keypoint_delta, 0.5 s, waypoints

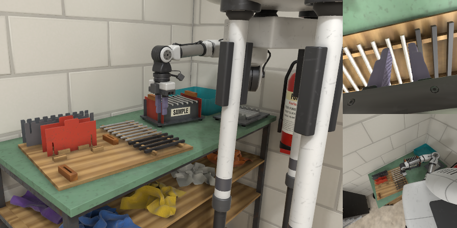R -32 298 1157, 0 100 0, 66 0 -76, 26. Base. Camera 413, 1 26 97, 100 -2 0

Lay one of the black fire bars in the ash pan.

R496529449499500498498500497 B500500500
